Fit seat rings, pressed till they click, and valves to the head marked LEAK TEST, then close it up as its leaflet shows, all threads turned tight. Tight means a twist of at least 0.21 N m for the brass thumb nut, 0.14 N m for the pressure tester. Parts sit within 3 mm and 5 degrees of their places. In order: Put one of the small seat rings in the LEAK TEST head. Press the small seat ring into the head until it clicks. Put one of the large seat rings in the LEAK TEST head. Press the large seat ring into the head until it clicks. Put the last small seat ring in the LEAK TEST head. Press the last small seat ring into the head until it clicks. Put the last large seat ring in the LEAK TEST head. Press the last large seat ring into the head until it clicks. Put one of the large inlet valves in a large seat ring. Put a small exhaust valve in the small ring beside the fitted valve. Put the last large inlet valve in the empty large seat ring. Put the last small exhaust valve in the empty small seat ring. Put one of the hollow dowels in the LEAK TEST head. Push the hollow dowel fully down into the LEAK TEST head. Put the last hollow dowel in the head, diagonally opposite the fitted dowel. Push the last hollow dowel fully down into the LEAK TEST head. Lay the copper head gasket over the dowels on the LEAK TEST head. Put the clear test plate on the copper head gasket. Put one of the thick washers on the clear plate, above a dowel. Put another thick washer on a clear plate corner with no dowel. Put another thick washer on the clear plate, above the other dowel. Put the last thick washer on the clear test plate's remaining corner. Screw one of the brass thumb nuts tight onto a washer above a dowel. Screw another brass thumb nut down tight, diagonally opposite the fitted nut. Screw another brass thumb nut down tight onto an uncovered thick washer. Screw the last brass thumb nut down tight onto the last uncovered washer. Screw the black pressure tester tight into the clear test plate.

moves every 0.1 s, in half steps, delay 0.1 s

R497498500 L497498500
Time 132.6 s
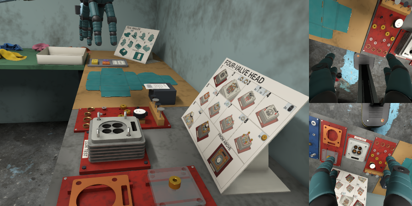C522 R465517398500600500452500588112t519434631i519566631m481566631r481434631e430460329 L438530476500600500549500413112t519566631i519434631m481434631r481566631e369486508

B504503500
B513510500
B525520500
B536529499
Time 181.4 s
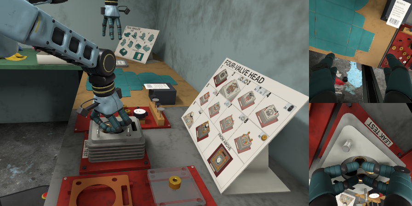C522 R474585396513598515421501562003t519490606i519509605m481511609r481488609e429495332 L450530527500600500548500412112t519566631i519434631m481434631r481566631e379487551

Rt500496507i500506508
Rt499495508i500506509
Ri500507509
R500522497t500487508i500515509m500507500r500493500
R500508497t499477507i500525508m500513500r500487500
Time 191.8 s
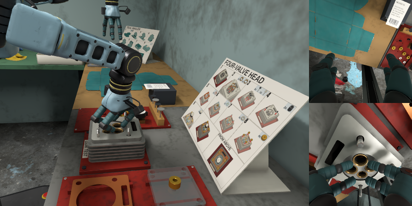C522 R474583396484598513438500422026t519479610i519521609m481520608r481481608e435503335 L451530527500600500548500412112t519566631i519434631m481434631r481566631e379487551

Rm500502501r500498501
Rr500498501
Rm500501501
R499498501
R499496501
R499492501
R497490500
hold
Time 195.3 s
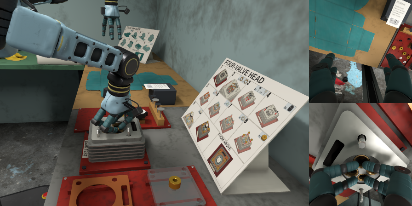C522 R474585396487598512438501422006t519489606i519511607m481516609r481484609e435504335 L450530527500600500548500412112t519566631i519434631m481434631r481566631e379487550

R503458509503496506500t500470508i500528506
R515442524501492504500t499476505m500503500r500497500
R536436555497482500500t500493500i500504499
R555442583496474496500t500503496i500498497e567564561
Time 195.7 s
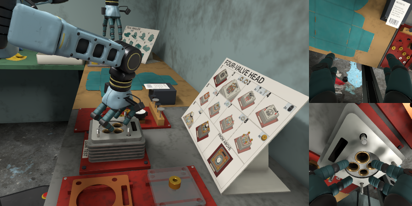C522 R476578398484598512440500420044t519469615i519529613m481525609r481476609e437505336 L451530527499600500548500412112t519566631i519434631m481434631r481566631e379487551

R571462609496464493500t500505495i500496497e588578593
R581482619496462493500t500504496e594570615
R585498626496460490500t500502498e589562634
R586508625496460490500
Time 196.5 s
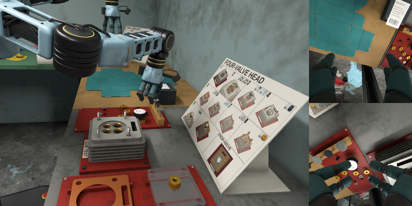C522 R502576436488599502478500402034t519475609i519525610m481525609r481475609e461522377 L451530527500600500548500412112t519566631i519434631m481434631r481566631e378487551

R522528532499488493500
hold
hold
R499500499
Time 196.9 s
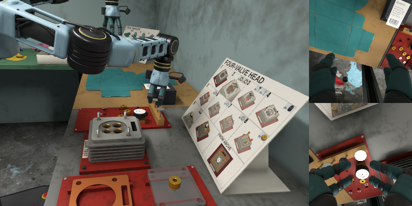C522 R506580442491600501486499401034t519475609i519525610m481525609r481475609e462523382 L451530527500600500548500412112t519566631i519434631m481434631r481566631e378487551

hold
R497502500
R500512500
R501524499
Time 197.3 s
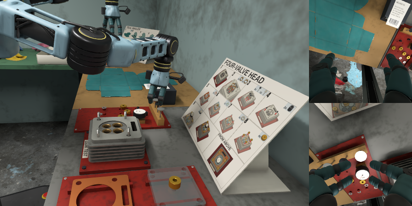C522 R507581442491600501485499401034t519475609i519525610m481525609r481475609e462523382 L451530527500600500548500412112t519566631i519434631m481434631r481566631e378487551

R501530499
R500528497
R499520499
R497514500
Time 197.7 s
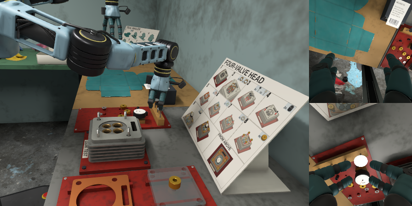C522 R507585441491600501485499401034t519475609i519525610m481525609r481475609e461525383 L451530527500600500548500412112t519566631i519434631m481434631r481566631e378487551

hold
hold
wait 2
Rt500512500i500490499m500488500r500512500
Ri500489499
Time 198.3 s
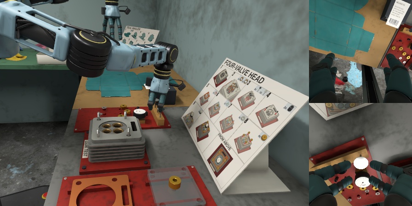C522 R507587441492600501485499401034t519475609i519525610m481525609r481476609e461525383 L451530527500600500548500412112t519566631i519434631m481434631r481566631e378487551

Rt500512500i500487499m500488500r500512500
Rt500500499i500498499m500499499r500500499
R497502497t500499498i500497497m500500498r500500498
Rt500500497i500497496m500500497r500499497
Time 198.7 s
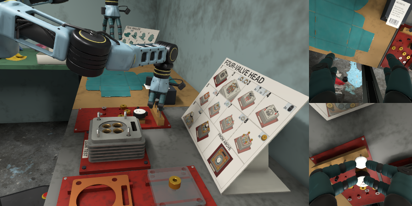C522 R507586441492600501485500401016t519484610i519517610m481514609r481486609e461525383 L450530527500600500548500412112t519566631i519434631m481434631r481566631e378487551

Rt500505497i500493497m500495497r500505497
Rt500506498m500494497r500506497
hold
Ri500492496r500503499
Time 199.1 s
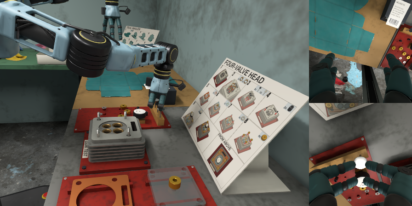C522 R507586441492600501485499401016t519484609i519517609m481511606r481489606e461525383 L450530527500600500548500412112t519566631i519434631m481434631r481566631e378487551

Rm500499500r500501500
hold
R497492500
R497476500
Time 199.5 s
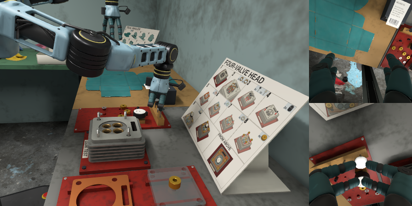C522 R507586441492600501485499401016t519485609i519517609m481509605r481491605e461525383 L451530527500600500548500412112t519566631i519434631m481434631r481566631e378487551

R497454500503500500500
R499438499
R489424488500492500500
R475414471500478500500
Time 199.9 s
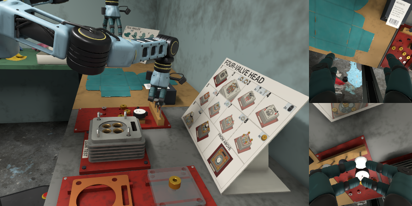C522 R507577441492600502486501401016t519484609i519517609m481509605r481491605e462522381 L451530527500600500548500412112t519566631i519434631m481434631r481566631e378487551

R453410445499460499500
R434414419500440500500
R419428395499424499500
R409444382500414500500
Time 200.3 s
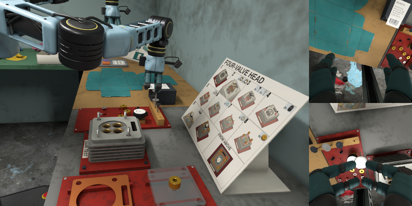C522 R498563429494600499516500401016t519484609i519517609m481509605r481491605e459516366 L451530527500600500548500412112t519566631i519434631m481434631r481566631e378487551

R407462376500408500500
R405478375500404500500
R409502382500408500500
R418526393499416501500
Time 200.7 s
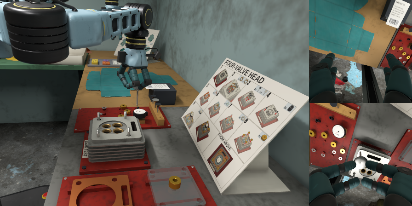C522 R483558408497600497565500424016t519484609i519517609m481509605r481491605e446508344 L451530527500600500548500412112t519566631i519434631m481434631r481566631e379487551

R434546416499434501500
R457556447499456501500
R479548473500478503500
R490528490
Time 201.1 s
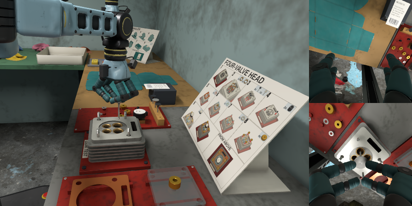C522 R474567397498600496585500448016t519484609i519517609m481509605r481491605e436502335 L450530527500600500548500412112t519566631i519434631m481434631r481566631e379487551

hold
R496500498500500500500
hold
hold
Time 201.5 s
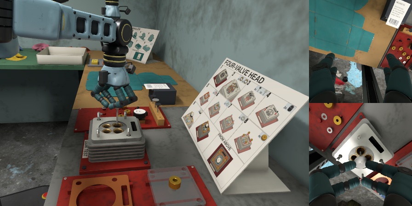C522 R474568397497600496586500448016t519484609i519517609m481509605r481491605e435502335 L451530527500600500548500412112t519566631i519434631m481434631r481566631e379487551

R499506501500500497500
R499512501
R497520503499500496500
R496522501
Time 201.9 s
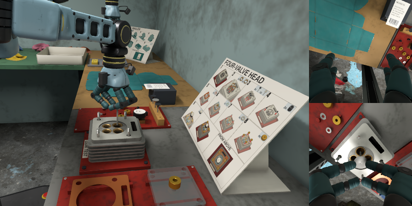C522 R474570397498600496586499448016t519484609i519517609m481509605r481491605e435502335 L451530527500600500548500412112t519566631i519434631m481434631r481566631e379487551

R496526501
R497528500
R497532500
R499532501
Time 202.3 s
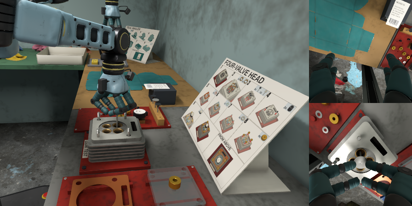C522 R474575397499600495586498448016t519484609i519517609m481509605r481491605e436503335 L451530527500600500548500412112t519566631i519434631m481434631r481566631e379487551

R497534500
R497534500499500501500
R497530500496500504500
R497526500494500506500
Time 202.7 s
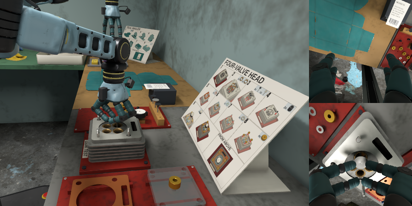C522 R474581397498600494586499448016t519484609i519517609m481509605r481491605e437505336 L451530527500600500548500412112t519566631i519434631m481434631r481566631e379487551

R499518501
R497510500
R497504500
hold
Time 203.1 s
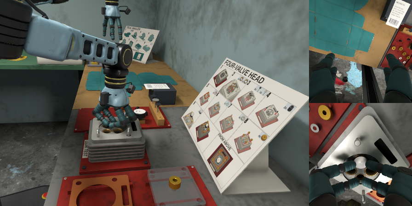C522 R474584397496600493586499448016t519484609i519517609m481509605r481491605e439507337 L451530527500600500548500412112t519566631i519434631m481434631r481566631e379487551

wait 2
Rt500502499i500495497
Rt500500501i500500499
Rt500498500i500502500m500502500r500498500
Rt500495500i500505500m500505500r500495500
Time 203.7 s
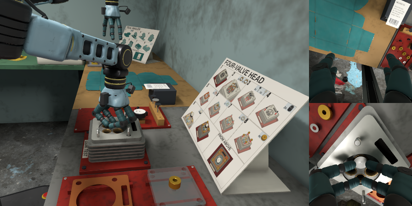C522 R474584397496600493586499448016t519484610i519517609m481509605r481491605e439507337 L451530527500600500548500412112t519566631i519434631m481434631r481566631e379487551

Rt500493499i500506500m500509501r500491501
Rt500496500i500503500m500509503r500491503
Rm500507503r500493503
Rm500505502
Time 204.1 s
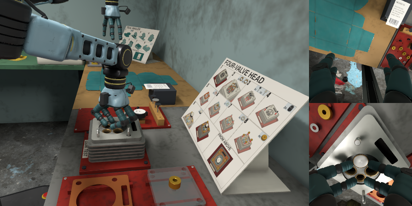C522 R474584397496600493586499448027t519478609i519522609m481517607r481483607e439507337 L451530527500600500548500412112t519566631i519434631m481434631r481566631e379487551

Rr500497502
Rm500502501
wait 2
R498480504t500499500m500501500r500499500
R503462509m500501500
